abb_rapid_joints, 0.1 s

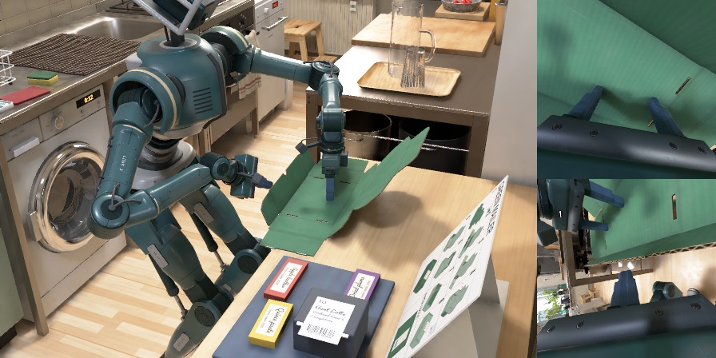R joints 18 60 -51 142 -134 41 71, 314 -62 851, 35 74 -57, 15 -64 -75, 0. L joints 77 20 -88 90 -102 88 -94, 461 44 815, 0 0 -100, -28 96 0, 79. Torso joints 330. Base. Camera 945 -1433 1682, -37 80 -47, 91 40 -2
T_ROB_R: MoveAbsJ [18.4,59.7,-50.9,142.3,-134.2,41.2,71.0], vmax, fine, tool0;
T_ROB_R: g_MoveTo 0.0;
T_ROB_L: MoveAbsJ [77.0,20.5,-87.9,90.4,-102.3,87.5,-93.5], vmax, fine, tool0;
T_ROB_L: g_MoveTo 79.5;
Set_torso [330.2];
Set_base [0.0,0.0,0.0];

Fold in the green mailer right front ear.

T_ROB_R: MoveAbsJ [25.1,69.6,-55.7,140.9,-119.3,32.3,44.5], vmax, fine, tool0;
T_ROB_L: MoveAbsJ [76.2,20.7,-88.4,90.4,-103.0,86.4,-93.8], vmax, fine, tool0;
T_ROB_L: g_MoveTo 79.6;
